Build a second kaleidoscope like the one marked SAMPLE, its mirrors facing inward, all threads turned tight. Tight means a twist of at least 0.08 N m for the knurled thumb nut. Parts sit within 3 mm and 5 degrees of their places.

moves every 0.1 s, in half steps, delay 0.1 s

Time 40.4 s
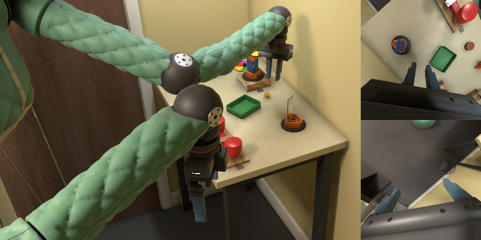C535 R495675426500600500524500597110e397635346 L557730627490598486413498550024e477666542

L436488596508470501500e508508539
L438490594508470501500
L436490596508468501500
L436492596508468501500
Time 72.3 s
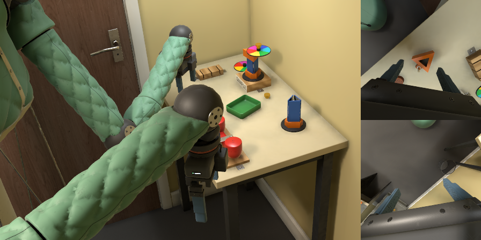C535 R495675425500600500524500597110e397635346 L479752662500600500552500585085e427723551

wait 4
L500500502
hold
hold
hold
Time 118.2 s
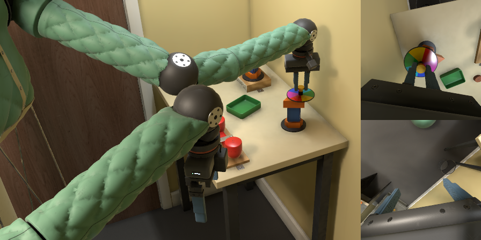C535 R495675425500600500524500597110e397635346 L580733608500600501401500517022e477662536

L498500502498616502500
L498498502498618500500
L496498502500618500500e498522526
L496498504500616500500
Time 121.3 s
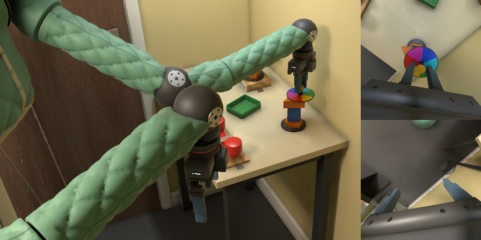C535 R495675425500600500524500597110e397635346 L580733608499600500555500583031e472676542

L498496502502382500500
L498498504502382500500e518470505
L498498502500384500500
L498496502500382500500
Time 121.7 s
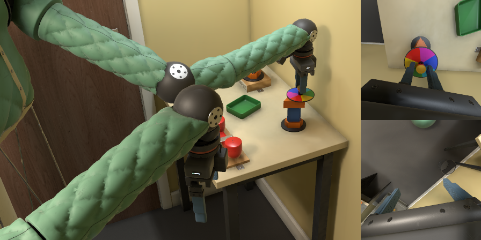C535 R495675425500600500524500597110e397635346 L580733608499600500475499597031e474670539

L498498504502382500500e515474509
L498498502502384500500
L498496502500382500500
L498496502500384500500
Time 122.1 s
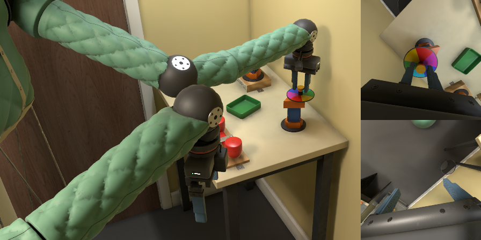C535 R495675425500600500524500597110e397635346 L580733608499600500411499545031e476664537

L498498502500384500500e515478513
L498498502502380498500
L498496502502388498500
L498498502500410500500
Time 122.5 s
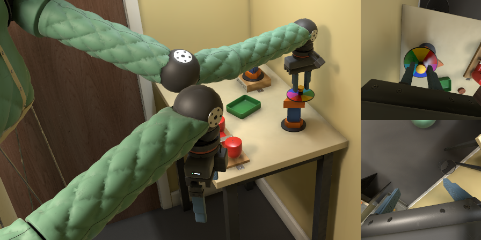C535 R495675425500600500524500597110e397635346 L580733608499600500407500464031e478659535

L500496504500434500469e513486521
L498498506500464500500
L498498502500494500500
L496498502500544500500
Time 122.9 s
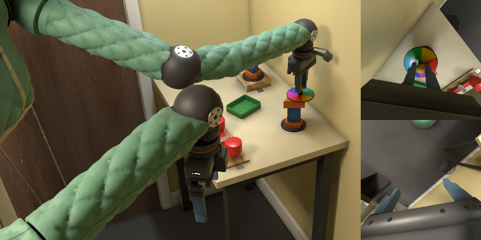C535 R495675425500600500524500597110e397635346 L580733608499600500435500424023e479656535

L498498502500588500500
L498498504498614500500
L498498504498620500500e502520528
L498498504498620500500
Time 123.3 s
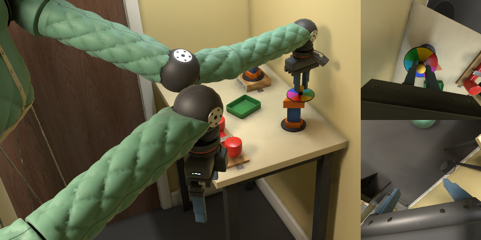C535 R495675425500600500524500597110e397635346 L580733608499600500407500464022e478660535

L498498502500616500500
L498498502500618500500
L498498502500620500500e498522526
L496498504500616502500
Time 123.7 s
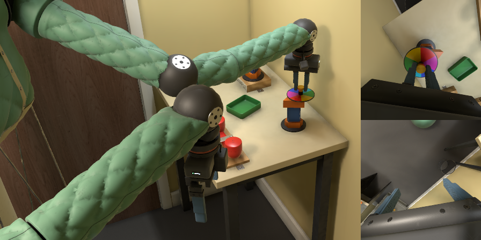C535 R495675425500600500524500597110e397635346 L580733608500600500411500547022e476664537

L498498502500616502500
L498500502498618500500
L498500502498618500500e498522530
L496498504500618500500
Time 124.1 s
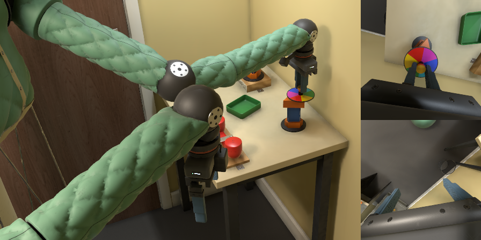C535 R495675425500600500524500597110e397635346 L580733608500600500474500597022e474670539

L498498504500616500500
L498498504500620500500e500526536
L498500504500618502500
L498498502500618500500
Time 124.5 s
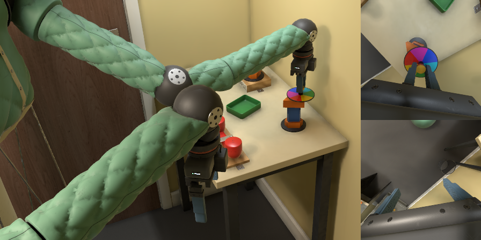C535 R495675425500600500524500597110e397635346 L580733608500600500554500584022e472675542

L496500502498618500500e498522538
L496500504498618500500
L498498504500614502500
L498500502500592500500e500518536
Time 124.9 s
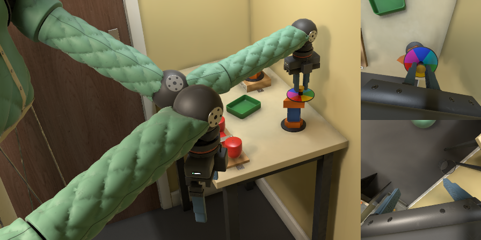C535 R495675425500600500524500597110e397635346 L580733608500600500599500516022e469681546

L498498502500562500510
L496498502498534500509
L498498504500514500500
hold
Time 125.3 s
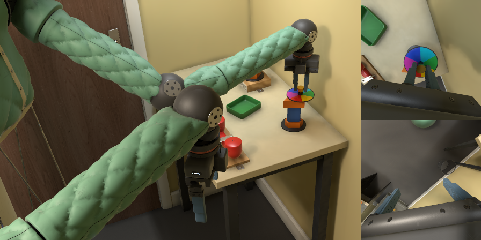C535 R495675425500600500524500597110e397635346 L580733608499600500595501468029e468685549

hold
hold
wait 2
L498498502500454500500
L498498502500408500500e521466491
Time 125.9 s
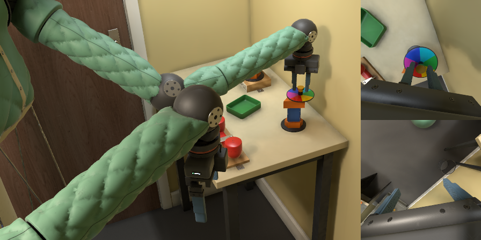C535 R495675425500600500524500597110e397635346 L580733608500600500594501466031e468685549

L498496500500384500500
L498496502500382500500
L498498502502382500500e522462493
L498498502502382500500
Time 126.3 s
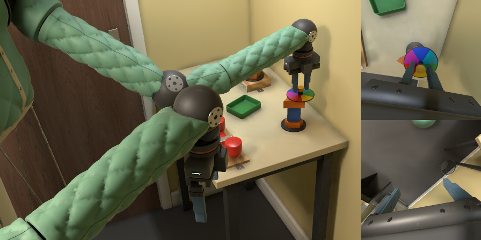C535 R495675425500600500524500597110e397635346 L580733608500600500593500537031e470680545

L500496502500384500500
L498498504500384500500e520468501
L498496502500380500500
L498496500500382500500
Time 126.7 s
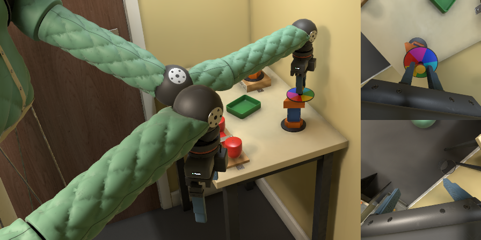C535 R495675425500600500524500597110e397635346 L580734609500600500534500594031e473673541

L498496504502382500500e518470507
L498498504502382500500
L498498502500382500500
L498498502500382500500e517474511
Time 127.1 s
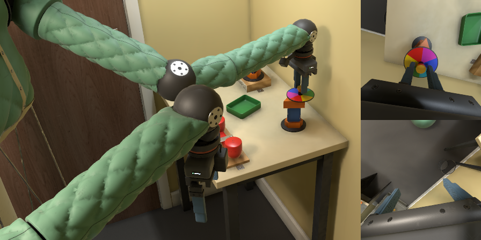C535 R495675425500600500524500597110e397635346 L580734608499600500454499589031e475668538

L498498504500382500500
L500496502500382500500
L498498502500384500500e515478513
L498498502502380500500
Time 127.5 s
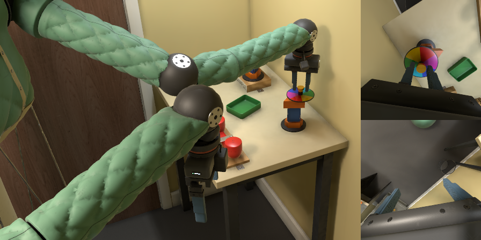C535 R495675425500600500524500597110e397635346 L580734608499600500403499526031e477663537

L498496502502380500500
L496498502500386500500
L498496502500408498500e513484515
L498496504500438500469
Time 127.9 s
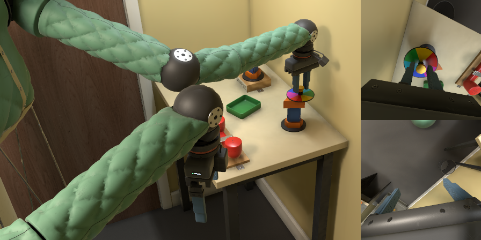C535 R495675425500600500524500597110e397635346 L580734608499600500416499446031e478658535

L498496504500468500500
L498500504500494500500
L498500502500542500500
L498500502500588500500
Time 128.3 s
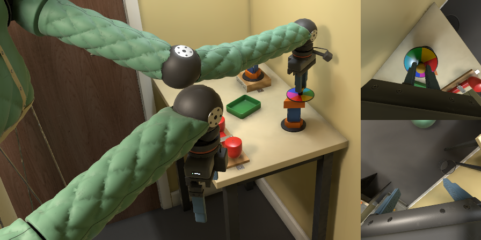C535 R495675425500600500524500597110e397635346 L580733608499600500435500424022e479656535

L498500502500614500500e500522524
L496500504498620500500
L498500504498620500500
L498500504500620500500
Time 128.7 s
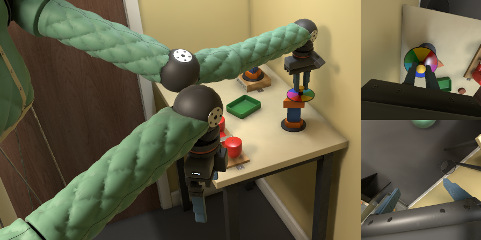C535 R495675425500600500524500597110e397635346 L580733608500600500401500484022e478660535

L498500502500618500500e498524526
L496500502500618500500
L496500502500618500500
L498500502500618502500e498524530
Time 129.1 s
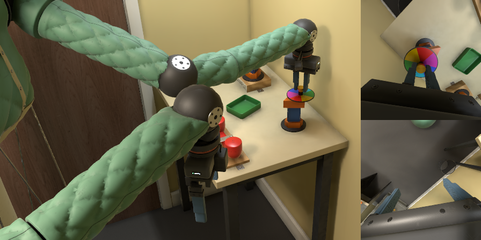C535 R495675425500600500524500597110e397635346 L580733608500600500422500563022e476665537

L498500504500620502500
L498500504498618500500
L498500504498616500500e496522530
L498500504500618500500
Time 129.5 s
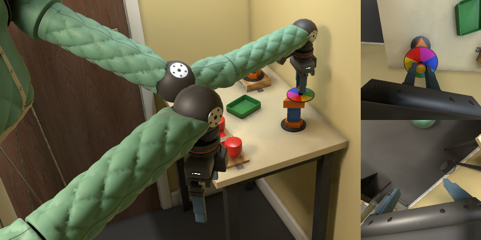C535 R495675425500600500524500597110e397635346 L580733608500600500495500600022e474671539

L498500502500618500500
L496500502500618500500
L496500502500618500500e496526534
L498500504500618500500
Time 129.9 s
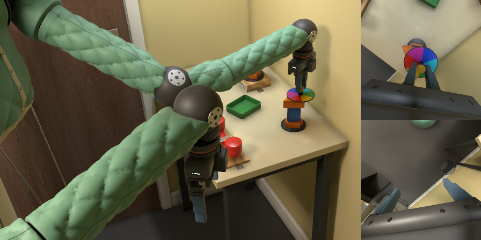C535 R495675425500600500524500597110e397635346 L580733608500600500571500571022e471677543

L498500504500620500500e498522538
L498500504500614500500
L498500502500592500500
L498500502500562500510
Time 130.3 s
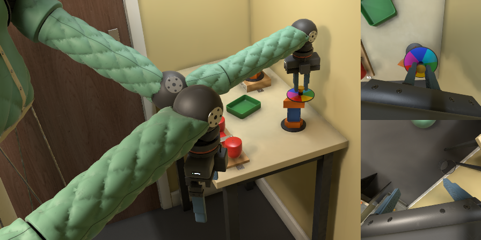C535 R495675425500600500524500597110e397635346 L580733608500600500600500496022e469682547

L498500504500534500509
L498500504500514500500
Le513486511
hold
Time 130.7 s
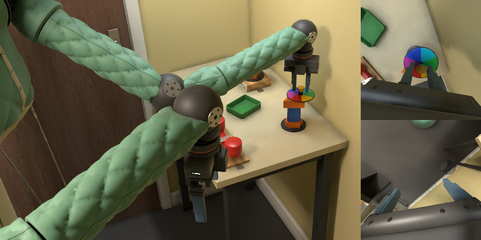C535 R495675425500600500524500597110e397635346 L580734608500600501594501467031e467685550

hold
hold
hold
hold
L498498502500454500500
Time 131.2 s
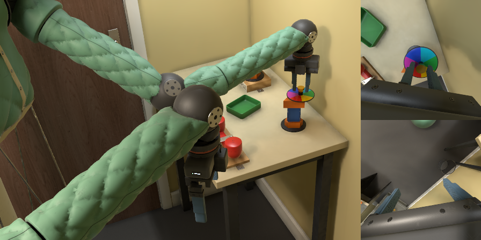C535 R495675425500600500524500597110e397635346 L580734608500600500594500467031e468685549

L498498502500408500500
L498496502500384500500e525460490
L498498502500384500500
L498496500500382500500
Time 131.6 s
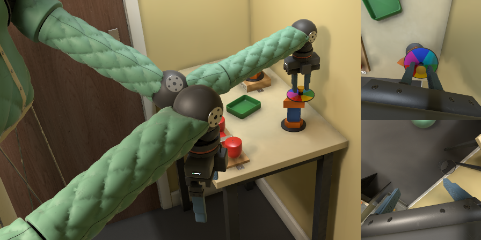C535 R495675425500600500524500597110e397635346 L580734609499600500596501528031e470681546

L498498502500382500500e520464497
L498496504502380500500
L498496502502382500500
L498498502500384500500e518470503
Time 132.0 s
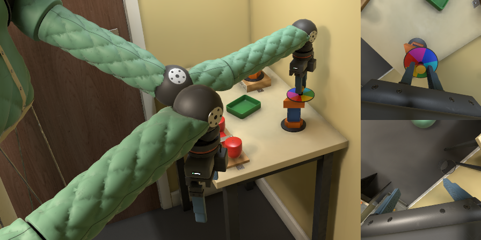C535 R495675425500600500524500597110e397635346 L580734608499600500543500590031e472674541

L498498502500384500500
L500496502500380500500
L498498504502382500500e518470507
L498496504500382500500
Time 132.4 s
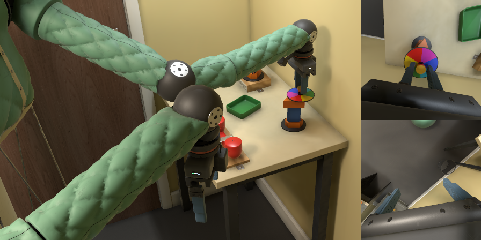C535 R495675425500600500524500597110e397635346 L580734608499600500463500593031e474669539

L498496502500380500500
L498498502500384500500
L498498502502384500500e515478511
L498498502502382500500
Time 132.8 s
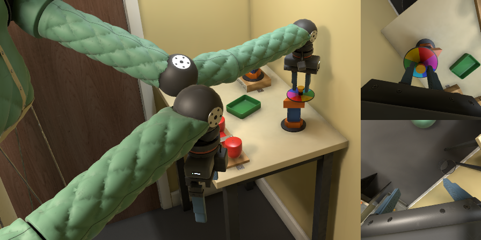C535 R495675425500600500524500597110e397635346 L580734608499600500406499535031e476664537

L498496502500382500500
L498496502500382500500e513480515
L498498504500388500500
L498498502502408500500
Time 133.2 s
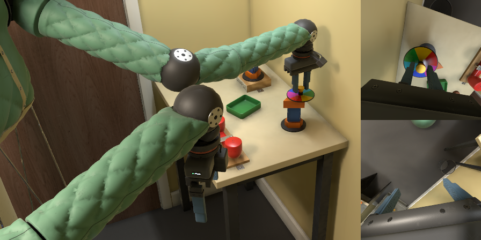C535 R495675425500600500524500597110e397635346 L580734608499600500412499453031e478659535

L498498504502438500469
L498498502500466500500
hold
L498498502500498500500
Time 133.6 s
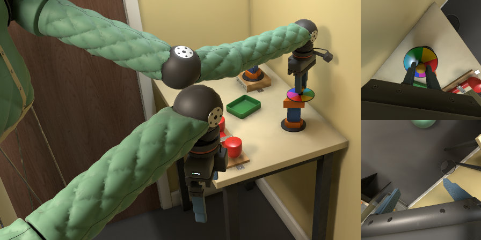C535 R495675425500600500524500597110e397635346 L580734608499600500436499423023e479657535

hold
hold
hold
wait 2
L498498504500516498500
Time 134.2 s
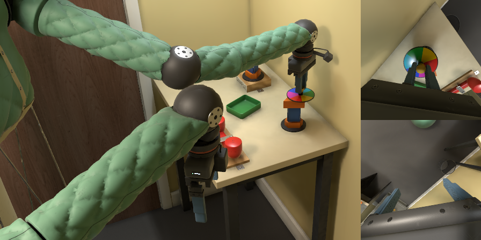C535 R495675425500600500524500597110e397635346 L580734608499600500436500423022e479657535

L498502504500546500500
L498504502498572500500
L498506504498580500500
L498506504500580500500
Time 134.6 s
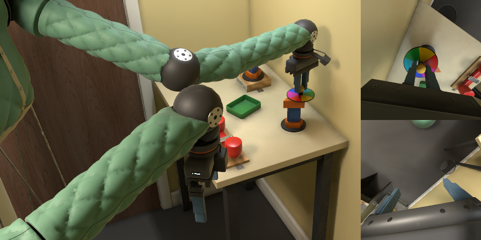C535 R494675425500600500524500597110e397635346 L580734608499600500414499449022e478659536

L498506502500582500500
L496506502498580500500
L496506502498582500500
L498506502500580500500
